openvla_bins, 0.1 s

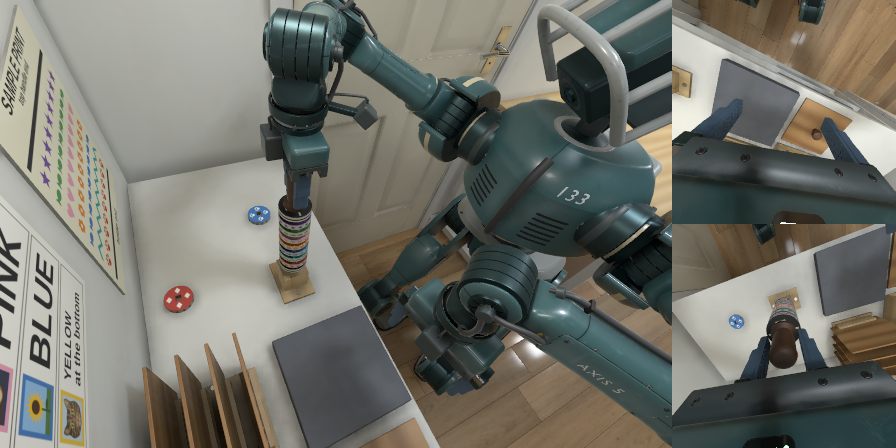R -61 -52 493, -12 61 78, 35 76 -54, 39. L 130 187 478, -13 62 77, 60 67 -43, 110. Base. Camera 637, 13 -62 -77

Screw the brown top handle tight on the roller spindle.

128 128 128 133 102 96 90 128 128 128 128 128 128 255 128 128 128
